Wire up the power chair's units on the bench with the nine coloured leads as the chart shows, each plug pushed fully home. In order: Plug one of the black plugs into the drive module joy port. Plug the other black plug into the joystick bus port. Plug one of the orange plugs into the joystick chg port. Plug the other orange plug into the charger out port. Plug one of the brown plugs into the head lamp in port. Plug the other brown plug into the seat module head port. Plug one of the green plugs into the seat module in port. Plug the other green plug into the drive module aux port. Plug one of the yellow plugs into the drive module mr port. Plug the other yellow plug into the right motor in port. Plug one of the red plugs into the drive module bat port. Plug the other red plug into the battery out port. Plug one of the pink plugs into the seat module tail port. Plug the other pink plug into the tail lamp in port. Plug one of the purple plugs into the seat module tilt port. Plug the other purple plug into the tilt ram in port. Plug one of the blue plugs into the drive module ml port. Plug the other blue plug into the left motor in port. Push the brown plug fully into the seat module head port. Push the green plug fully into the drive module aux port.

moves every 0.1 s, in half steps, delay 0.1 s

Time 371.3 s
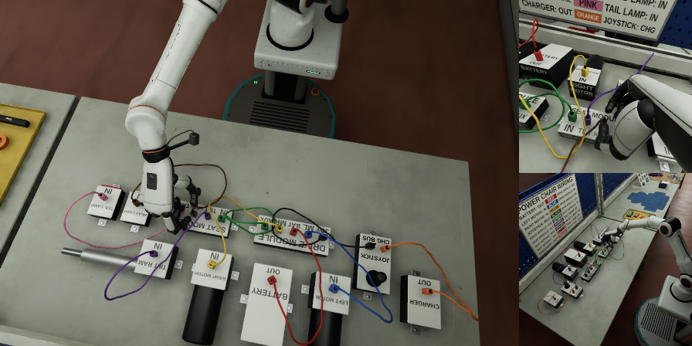C568 R453720308540591487469500405012t524543654i524591656m509561606r486557594l470556585e489615422

R482456508m500501505
R478428510
R490414508m500499499
R531428500500498500500m500499497
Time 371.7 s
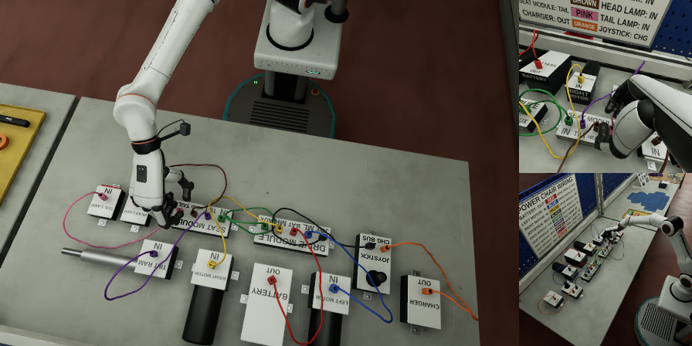C568 R449707309540591487469500405012t524543655i525590657m509562611r486557594l470556585e490612426

R572452489500496500500m500499497
R598474482502492500500m500500497
R600486480502488500500
R600492480500486500500m500501498
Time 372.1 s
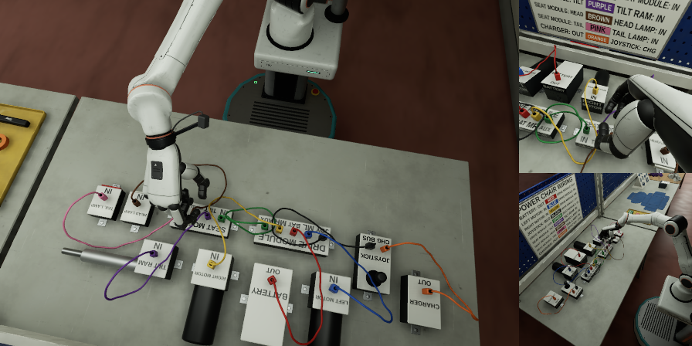C568 R468700306540591489474500404011t524543655i525590656m509561607r486557594l470556585e498606428

R598496480500486498500
R598502480500490498500
R596510482500494500500
R581524484
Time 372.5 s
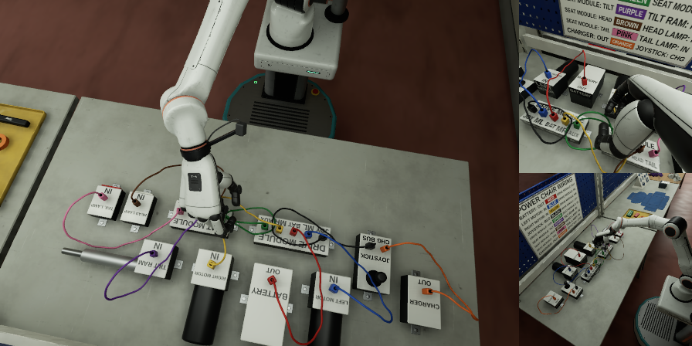C568 R489701301541591493481501402011t524543655i525590656m509562606r486557594l470556585e506605426

R562540489
R532546494498500498500
R510542500
R500524502
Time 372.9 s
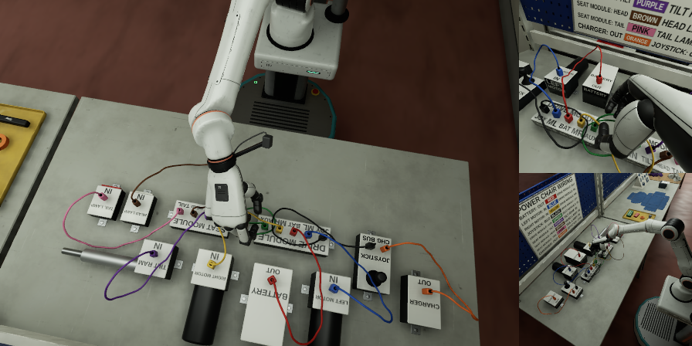C568 R498710299541591493482501402011t524543655i525590656m509562606r486557594l470556585e507606423

hold
hold
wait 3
R497498503
Rm500499500
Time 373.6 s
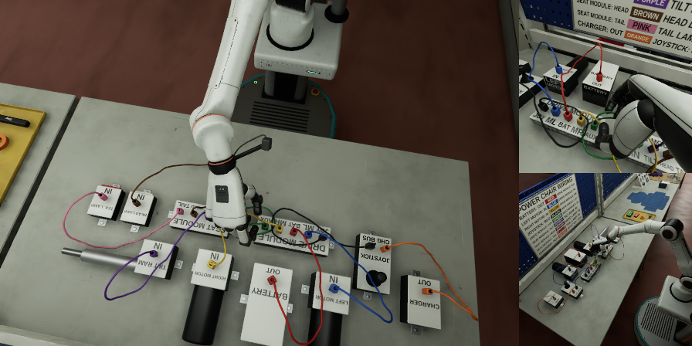C568 R498711299542591493481501402011t524543655i525590656m509562606r486557594l470556585e507606423

R500498502
hold
hold
R506508501m500501500
R513518499
